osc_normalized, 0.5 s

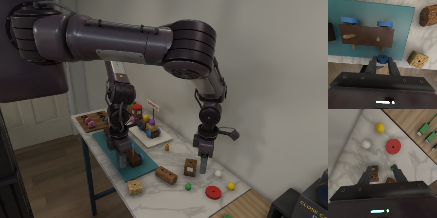R 500 -333 87, 0 0 -100, -73 -69 0, 57. L 272 -121 48, 0 0 -100, 1 -100 0, 31. Base. Camera 10 -756 604, 53 73 -43, 82 -57 4

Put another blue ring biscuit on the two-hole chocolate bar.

[0.000, 0.000, 0.000, 0.000, 0.000, 0.000, -0.05, 0.040, 0.010, -0.079, 0.000, 0.000, 0.000, 0.46, 0.000, 0.000, 0.000]
